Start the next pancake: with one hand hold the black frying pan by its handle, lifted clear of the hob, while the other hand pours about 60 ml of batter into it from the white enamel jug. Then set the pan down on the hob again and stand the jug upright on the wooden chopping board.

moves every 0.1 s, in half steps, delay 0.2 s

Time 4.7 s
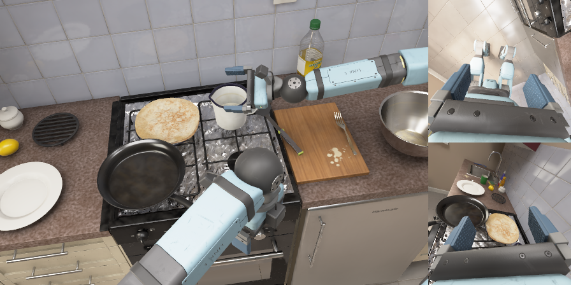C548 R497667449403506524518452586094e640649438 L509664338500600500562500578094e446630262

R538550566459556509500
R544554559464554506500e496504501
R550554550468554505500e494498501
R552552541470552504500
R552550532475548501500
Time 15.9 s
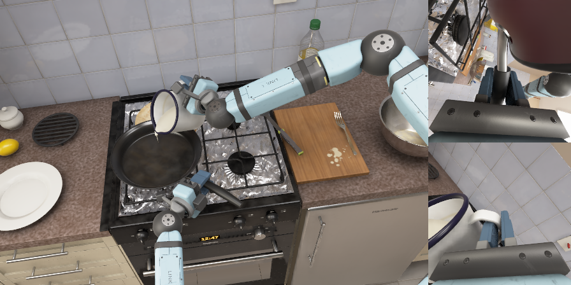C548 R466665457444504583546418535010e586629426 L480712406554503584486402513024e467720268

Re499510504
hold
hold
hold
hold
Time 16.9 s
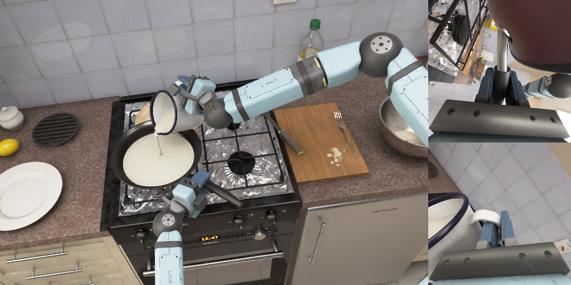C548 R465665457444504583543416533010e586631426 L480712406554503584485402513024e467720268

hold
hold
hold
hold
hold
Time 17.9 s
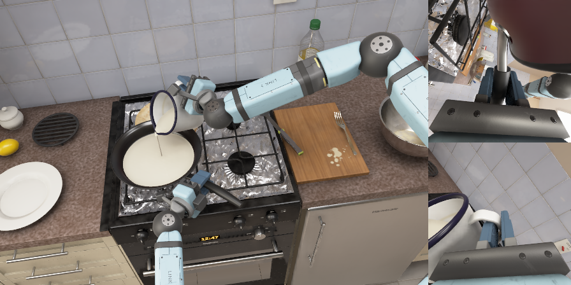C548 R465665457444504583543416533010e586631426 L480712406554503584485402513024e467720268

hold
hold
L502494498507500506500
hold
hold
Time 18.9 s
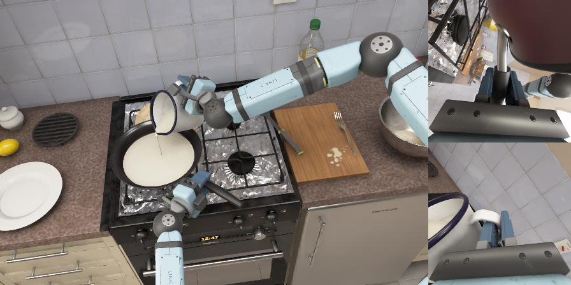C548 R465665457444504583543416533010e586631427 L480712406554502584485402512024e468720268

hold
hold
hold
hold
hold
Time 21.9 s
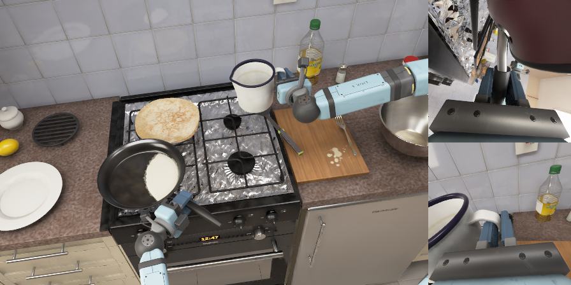C548 R546683480480508598598501520010e654655436 L465727400555503584484402514024e469725264

R599534514501518506500
R600536512499518506500
R600536512499520506500 L500496498
R598538512501520506500
R590544512501516506500
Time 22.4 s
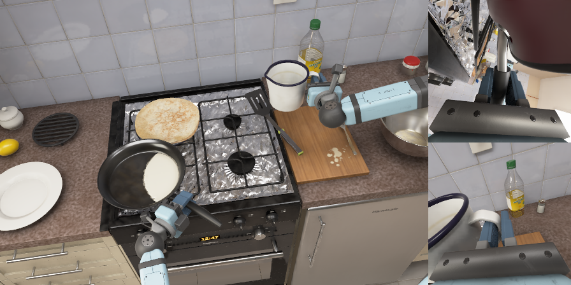C548 R574694485498508600600505502010e671659430 L466727400554503584484402514024e469725264

R568560509501512504500
R544574504499508504500
R520580501499504504500
R504578499e463508518
R500568498e461506518
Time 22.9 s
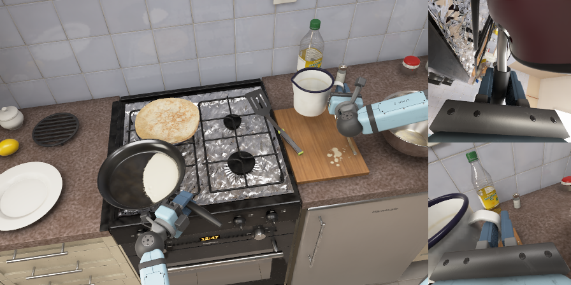C548 R593711488510508599599507489010e675663428 L466727400554503584484402514024e469725264

R500550498e473514510
R501532496e482514506
R500518498501500504500
R500508498
R501506496
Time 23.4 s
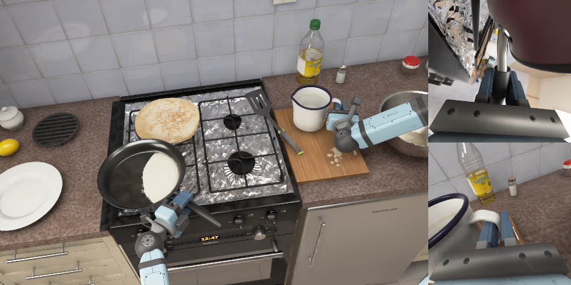C548 R593727488510508599599507489010e668665431 L466727400554503584484402514024e469725264

hold
hold
hold
hold
hold
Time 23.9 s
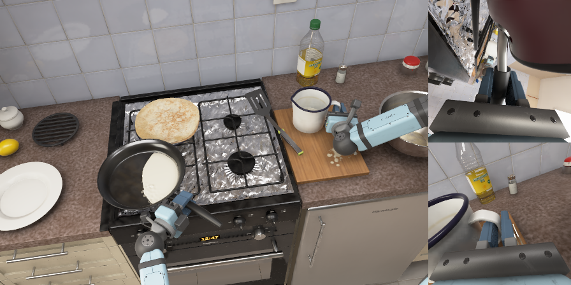C548 R593728487510508599599508489010e668665431 L466727399554503584484402514024e469725264

L500496500
hold
hold
hold
hold
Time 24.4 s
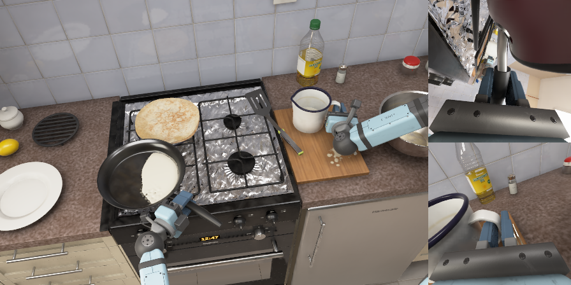C548 R593728487510508599599508489010e668665431 L466727400554503584484402514024e469725265

hold
hold
hold
hold
R500496498
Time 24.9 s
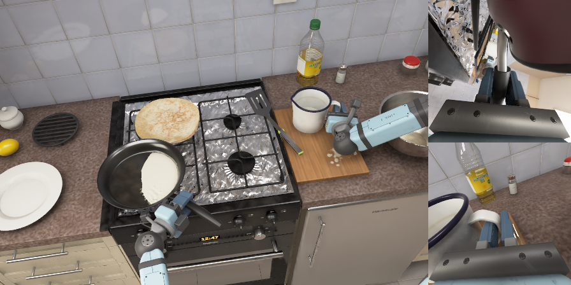C548 R593728487510508599599508489010e668665431 L466727400554503584484402514024e469725265

hold
hold
L500496498
hold
hold
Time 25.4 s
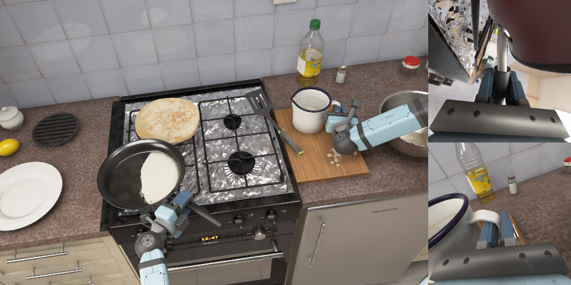C548 R593728487510508599599508489010e668665431 L466727400554503584484402514024e469725265

hold
hold
hold
R500498498500500500521 L500498498498500498531
hold
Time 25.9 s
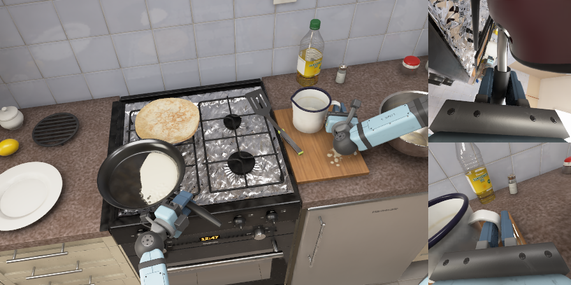C548 R593728487510508599599508489010e668665431 L465727400554503584484402514024e469725265

hold
L500502500
hold
hold
R501500496 L499500496
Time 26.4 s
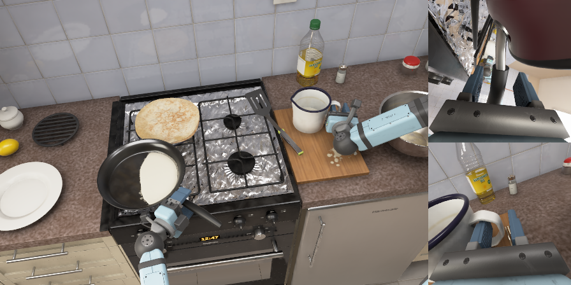C548 R593728487510508599599508489031e668665431 L465727400554503584483403515055e469724265

R501500488 L492500488
R497500477 L483500476
R495498460 L474498461
R493492447500500500506 L468496450500502500510
R491484441 L464488443
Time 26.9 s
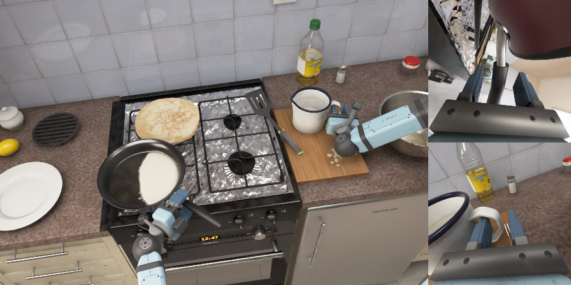C548 R592728483510508599599508489031e668665431 L463727396554503584483403515055e467725260

R487472440500500500522 L462478440500500500532
R483454439 L464470443
R482444443502500500513 L468468452500500500512
R482448451 L479474467
R486458462500500500504 L489486483
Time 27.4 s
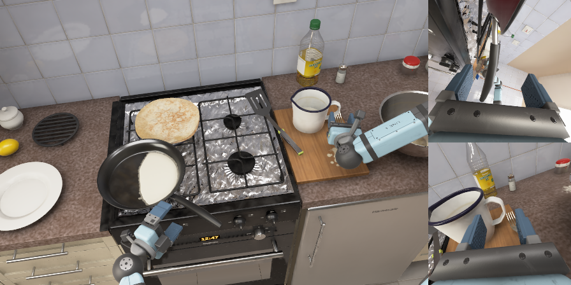C548 R589720466510508599599508489063e670665431 L453721380554503584483403515094e461724246

R491472475 L495494495
R495484487
hold
hold
R500500500
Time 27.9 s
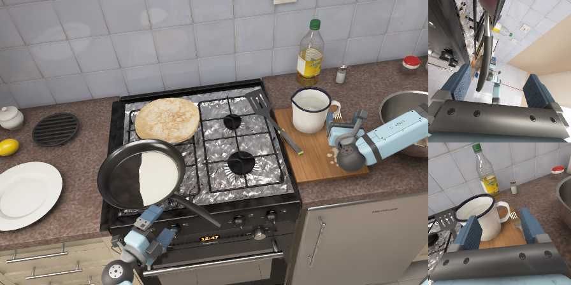C548 R586711458510508599599508489070e670664431 L451718376554503584483403515094e459724244

Re495492503
hold
hold
hold
hold
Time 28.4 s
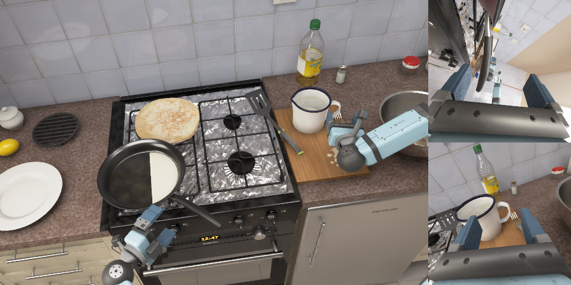C548 R586711458510508599599508489070e669663431 L451718376554503584483403515094e459724244

hold
R498502502 L500502500
R495502503
L498502502
hold
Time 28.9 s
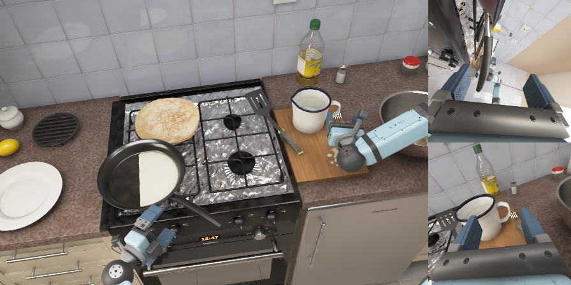C548 R586711458510508599599508489070e668663431 L451719376554503584483403515094e459724244

hold
hold
hold
hold
hold
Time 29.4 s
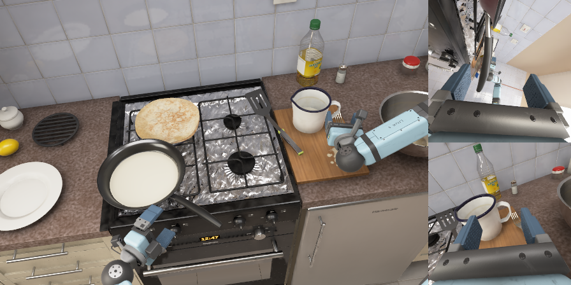C548 R585711459510508599599508489070e668663431 L450719377554503584483403515094e459724244

hold
hold
hold
hold
hold
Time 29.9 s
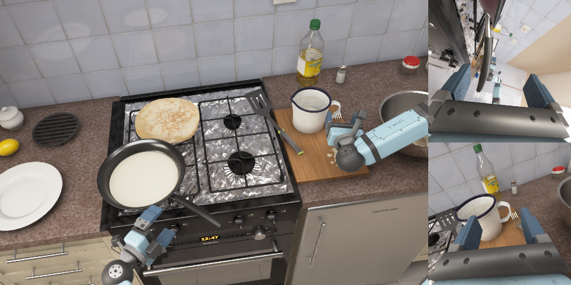C548 R585711459510508599599508489070e668663431 L450719377554503584483403515094e459724244

hold
hold
hold
hold
hold
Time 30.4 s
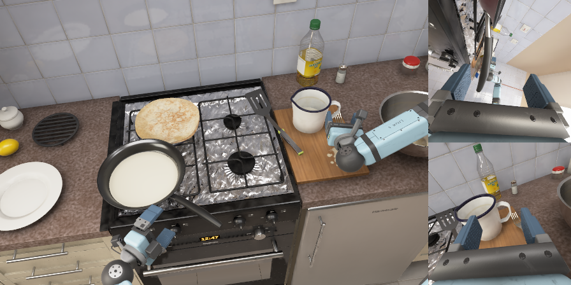C548 R585711459510508599599508489070e668663431 L450719377554503584483403515094e459724244

done
